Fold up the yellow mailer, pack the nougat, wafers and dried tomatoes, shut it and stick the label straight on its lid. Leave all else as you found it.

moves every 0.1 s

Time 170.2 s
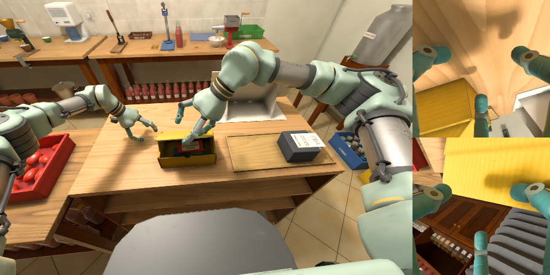C548 R487585334442581492567542439073t500455647i538521646m461522646e589547322 L434630382545588514469501595074t500545647i539478647m461477646e397560305

R502523484501499498500 L565497513501513500500
R501526482500500498500 L568497505501512500500
R500527482500501498500 L568498502501511500500
R500529484499504498500i502503501 L563498501500510500500
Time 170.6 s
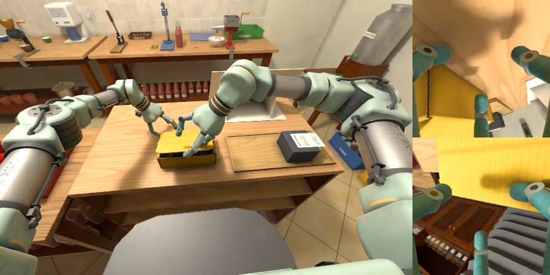C548 R487594328444583493568540439073t500455647i539521646m461522646e589551322 L458629386547588507485500599074t500545647i539478647m461477646e415561314

R500529487498507499500 L558498500500508500500
R500529491497510499500 L553498499500507500500
R499529494496513500500i500503500 L546499497501506500500
R499528496495515502500 L530499493
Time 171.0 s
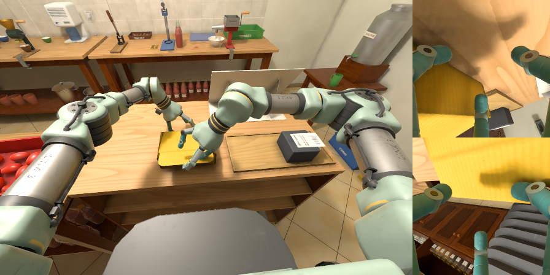C548 R487605325445583496562538431074t500455647i540522647m461522646e589558321 L478629386547588502495500600074t500545647i539478647m461477646e431562317

R499526498494518504500 L514499490
R499521501494520507500
R500517504494521510500 L499498494
R501514506495521513500
